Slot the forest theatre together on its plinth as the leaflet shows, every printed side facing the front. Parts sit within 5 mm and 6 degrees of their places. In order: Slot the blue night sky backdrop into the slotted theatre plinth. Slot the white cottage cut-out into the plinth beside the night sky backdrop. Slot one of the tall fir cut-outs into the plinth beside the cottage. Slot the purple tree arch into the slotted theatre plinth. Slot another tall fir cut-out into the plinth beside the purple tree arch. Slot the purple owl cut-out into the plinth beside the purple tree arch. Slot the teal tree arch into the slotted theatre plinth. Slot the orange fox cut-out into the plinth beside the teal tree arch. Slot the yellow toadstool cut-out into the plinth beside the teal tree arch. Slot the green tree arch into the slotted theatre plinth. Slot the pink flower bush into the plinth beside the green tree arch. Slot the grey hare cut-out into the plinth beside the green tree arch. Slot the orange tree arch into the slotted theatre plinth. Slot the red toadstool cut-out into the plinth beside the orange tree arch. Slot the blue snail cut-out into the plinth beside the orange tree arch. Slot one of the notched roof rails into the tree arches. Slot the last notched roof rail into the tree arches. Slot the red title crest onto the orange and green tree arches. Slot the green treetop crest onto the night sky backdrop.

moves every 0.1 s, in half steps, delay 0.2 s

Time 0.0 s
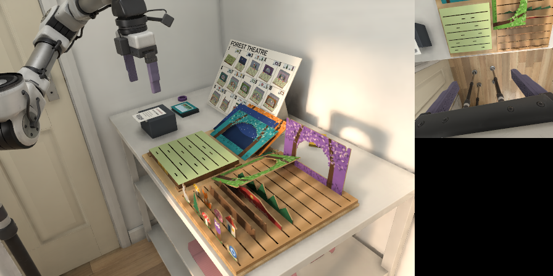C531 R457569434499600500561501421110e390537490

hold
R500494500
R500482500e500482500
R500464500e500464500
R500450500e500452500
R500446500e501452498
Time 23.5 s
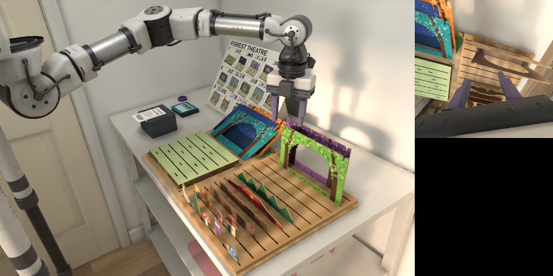C531 R546604435494600497583503444058e465540471

R481512521492568501500e485516520
R481512521492568501500e487518518
R481514521492568501500e485516518
R483514522492568499500e485516518
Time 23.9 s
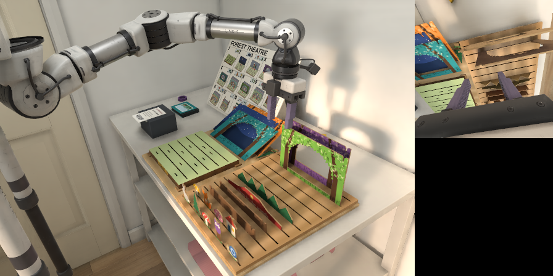C531 R542607440491600495546500411058e462543475

R483514522490570499500e488516516
R483514522490570499500e488518516
R483512522490568499500e486516516
R484514524490568499500e490516513
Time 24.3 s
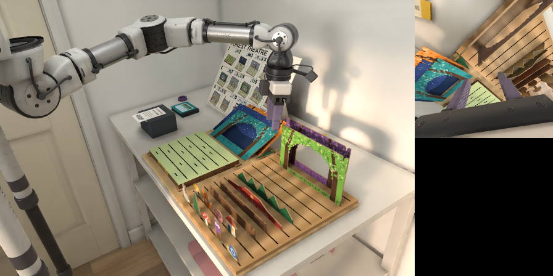C531 R538610444489599494497493400058e459547479

R484514524488568498500e490520513
R484514524488568498500e488516512
R485514522488568498500e490518511
R485514522486568498500e493516509
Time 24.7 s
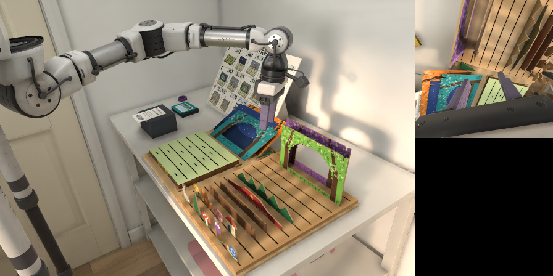C531 R535612449486599492451486414058e456550482

R486514524486568498500e488518510
R486516524486566496500e488514510
R487514522486566496500
R487516522486568496500
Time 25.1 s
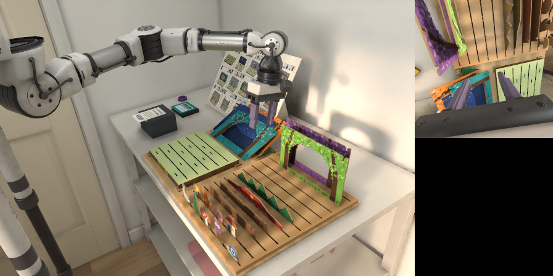C531 R532615454483598490416480450058e454554484

R487516522484568496500
R487520520484568496500e491516507
R487520518484568496500e493510505
R490522517484566496500
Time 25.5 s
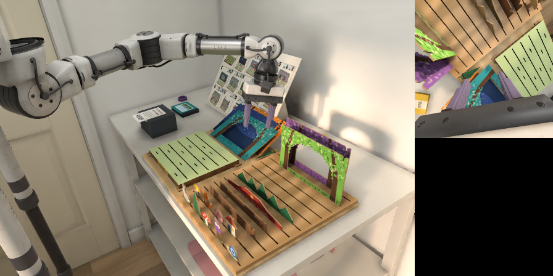C531 R529619459480597488402480497058e452558486

R490526517482566495500
R492526515483566493500
R492526513483566493500e496518501
R492526511481566493500e500514500
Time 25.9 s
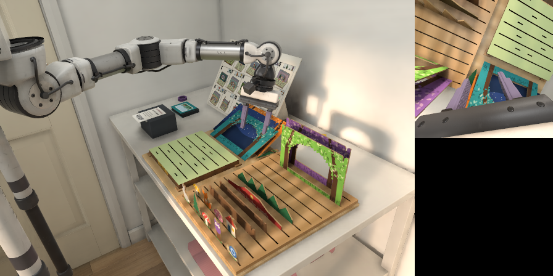C531 R527624462477596487412485545058e451562487

R493530509483564493500e498516500
R493538507486548496500e500524498
R497540506492530497500e498522498
R498528502496514499500
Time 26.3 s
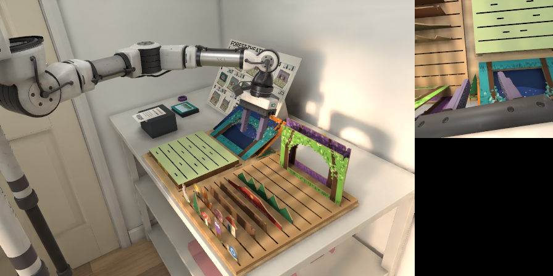C531 R525630464475596486441497581058e450566487

hold
hold
hold
R505514505
R509528507500502500500
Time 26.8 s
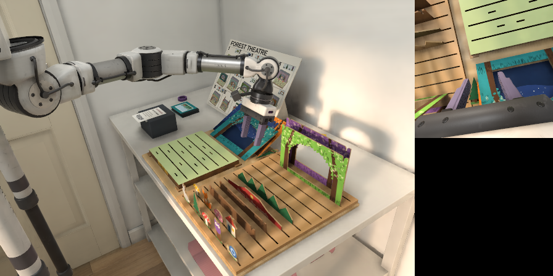C531 R525634465474595486449499586058e450569487

R509532507
R507526505
R505522505
R505516505
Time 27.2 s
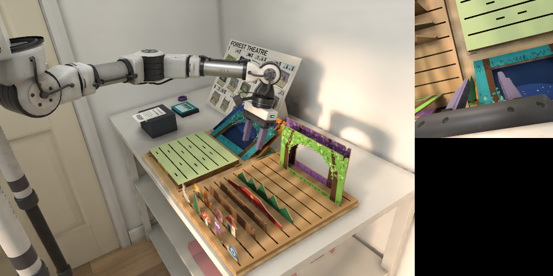C531 R526639466473595486450499587058e452571485

hold
hold
R500500500
R500502500500500500460
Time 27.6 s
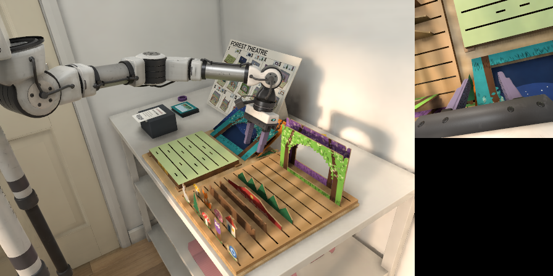C531 R527642467473595486450499587058e453573484

R500502500500500500460
R500500500500500500460
hold
R500500500500500500460
R500500500500500500490
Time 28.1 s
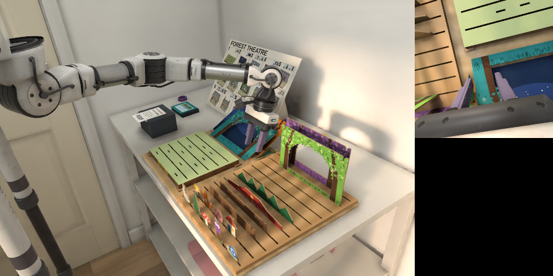C531 R527642467473595486450499587040e453573484

R500492500500500500490
R500480500500500500490
R500468500e495480505
R500462500e495478505
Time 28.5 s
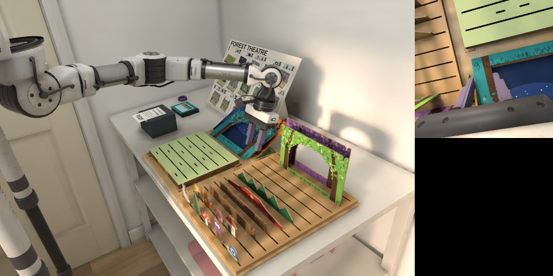C531 R527641467474595486450499587039e453573484

R500468500e497482504
Re498490502
hold
hold
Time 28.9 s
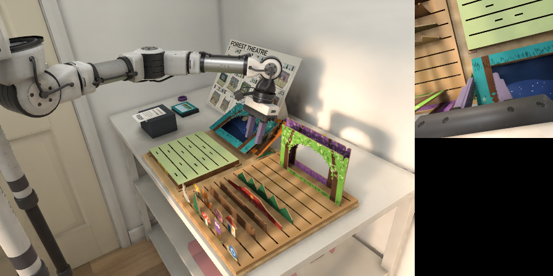C531 R527634467474595486450499587039e452569485

hold
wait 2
R496486483500500498500
R495470465503500494500
R494456443511502481500
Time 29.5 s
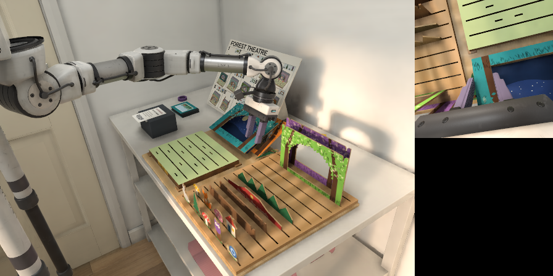C531 R527634467474595486450499586039e452568485

R495450424518502470500
R496450413524500463500e475460521
R505456408524500459500
R520470404524502459500
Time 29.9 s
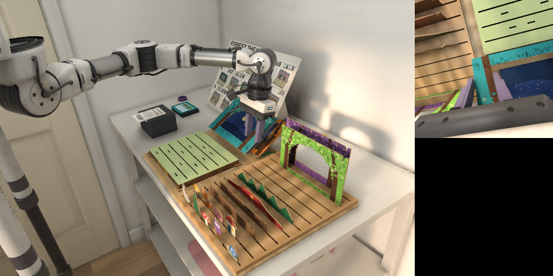C531 R526625453489599495450499587039e448565489

R538482402524502459500
R556498405526500459500e559482456
R567510413526500459500e569488443
R571516415524502459500e570500437
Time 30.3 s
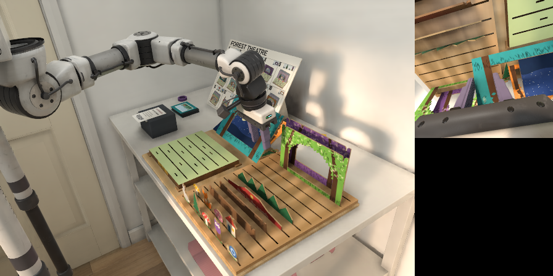C531 R531620433519597512451499587039e450558488

R573520418524502457500e571508427
R575520418526500457500
R572524420526500459500
R568522423523500465500
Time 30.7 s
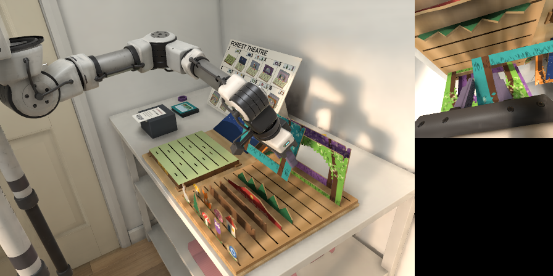C531 R545623415547584528451499587039e464557475

R561524428518502470500
R548524444511500481500
R531522464
R516514486
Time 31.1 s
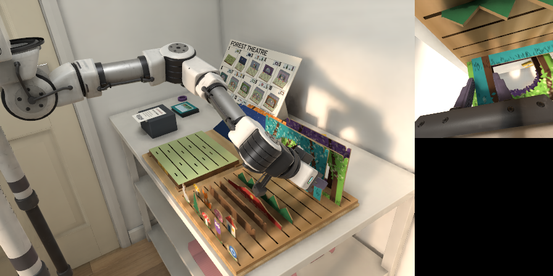C531 R559628399565566538451498587039e477562456

R505506497
hold
hold
R502504502
R502506502
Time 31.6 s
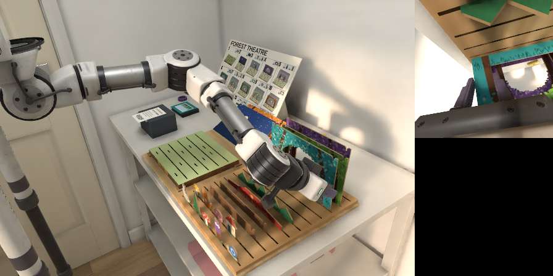C531 R562630396566564539451498587039e480565449

R502506500
R500506500
R500508500
R500508500
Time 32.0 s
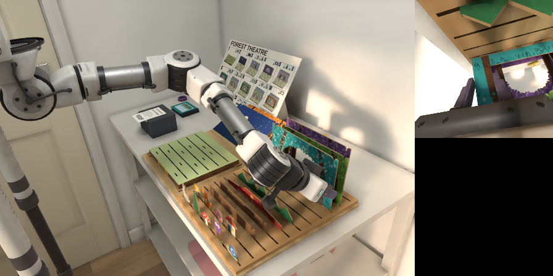C531 R562631396566564539451498587039e480566449

R500506500
R498504502498500500500
hold
R500502502498500498500
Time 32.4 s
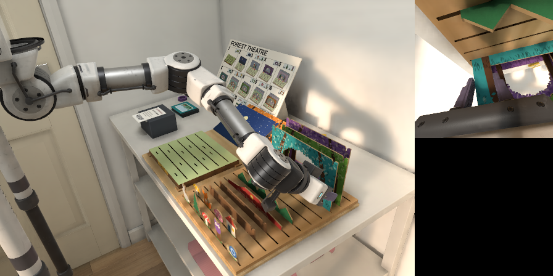C531 R562632396566564539451498587039e480567449

hold
hold
hold
R500504500498502500500
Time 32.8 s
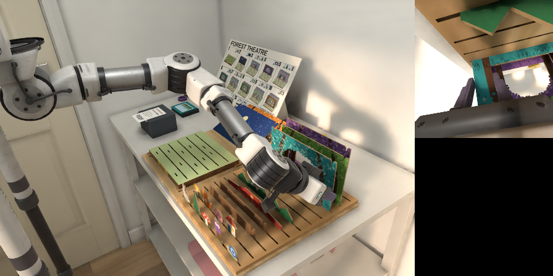C531 R562633396566564538450500587039e479567450

R500510500498500500511e500500498
hold
hold
hold
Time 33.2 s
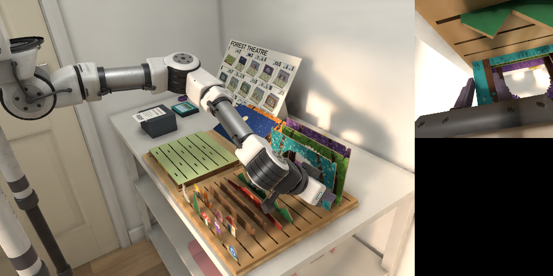C531 R562634396566565538450500587039e479567450

R496498499
R481484491
R464464483498500500500
R448444484491492495500
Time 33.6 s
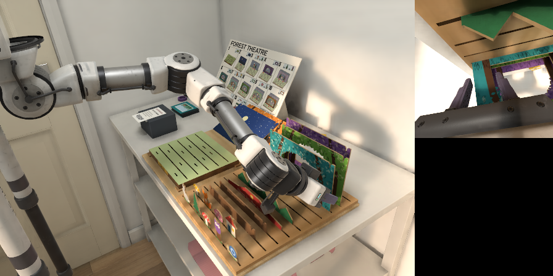C531 R561634396566565538450500587050e479567450

R438434493483484490500
R445440506479478489500
R457452516477478489500
R467462519478478487500e484498530
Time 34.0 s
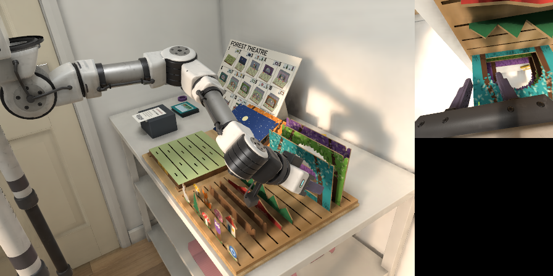C531 R550622394567565537445510583050e478564454

R469464520478478487470e484496528
R470464524480478487500e482502530
R470464528480478487500e479504531
R472464528478478487500e477508533
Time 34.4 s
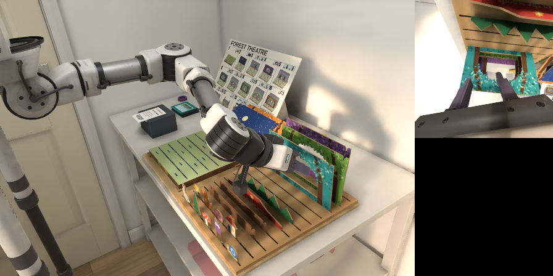C531 R543614398567565537434528570050e474563461

R472464526478478487500
R472464526477478489500
R470464526479478489500
R470464526480478487500e480488525
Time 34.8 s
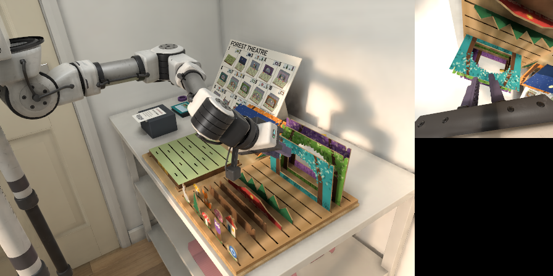C531 R537606404567564537428545553020e469565468

R470462526478478487500e478466529
R463450529476476484500
R457444530476476486500e469420530
R471464520485484492500e479420519
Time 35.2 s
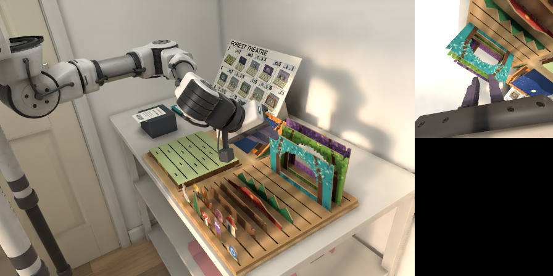C531 R530598409567565537426558533020e465563474

R489482508e491458507
hold
hold
hold
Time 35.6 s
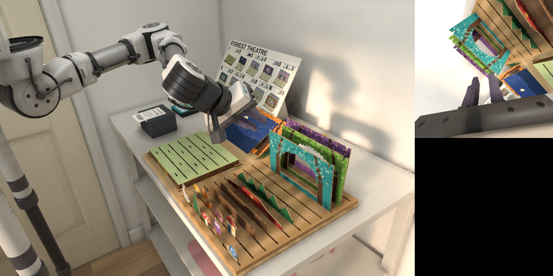C531 R525591413567564537427565520020e460552479

R500500500 B500506500
B501515500
B501524500
B502531500
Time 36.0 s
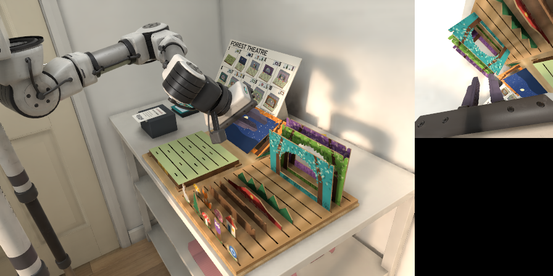C531 R525592413567565537426564520020e460552479

B502534500
B502533500
B501527500
B501518500
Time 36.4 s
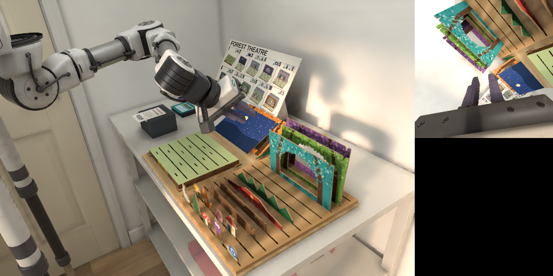C531 R519591425567564537426565520020e455552490

hold
hold
hold
hold
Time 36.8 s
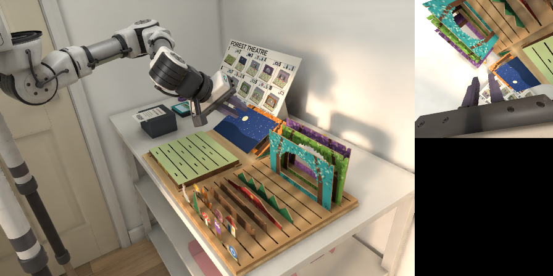C531 R516591431567564537426565520020e451552497

hold
hold
hold
hold
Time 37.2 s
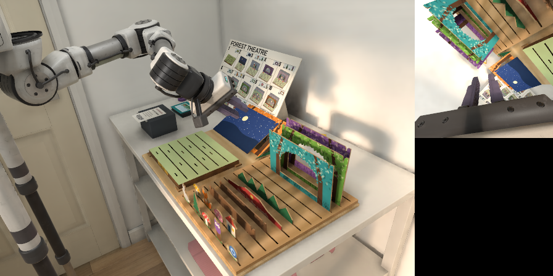C531 R516591431567565537426565520020e451552497

R500502502498498500500
R501506508494494501500
R504512515488486502500e495502503
R505518523481478503500e493506507
R506522531475470502500e488510512
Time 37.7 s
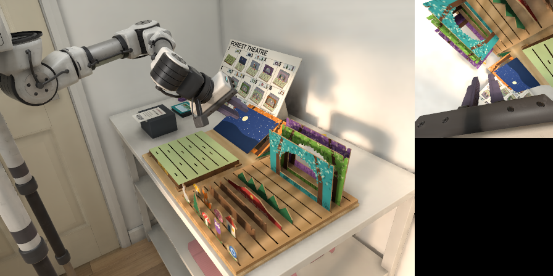C531 R516592431566565537426565518020e451553497

R504528539469462504500e483518518
R504534545463452505500e481520519
R503538551459444504500
R500544555455436504500e477522521
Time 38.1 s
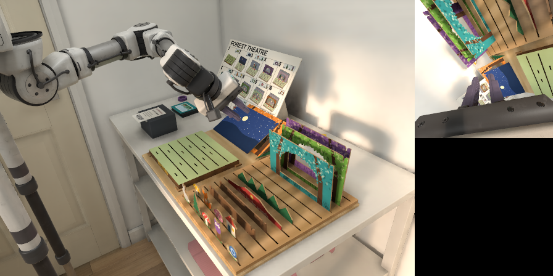C531 R518597438556573538423564491020e448555499

R498546558453428505500e473516522
R495544560449420507500e471518522
R491546559447412506500e469528522
R489546559446404508500e464534523
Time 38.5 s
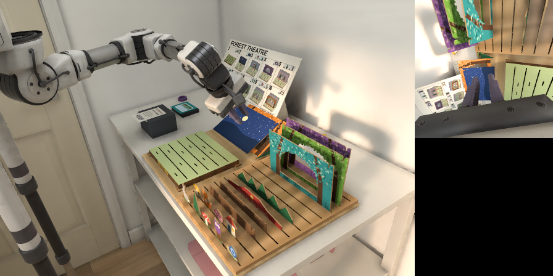C531 R518605449536587534438550439020e444559504

R487542559446398510500e460530525
R486540557445392514500e456534524
R486534557447388517500e459536520
R488530555447386521500e455536520
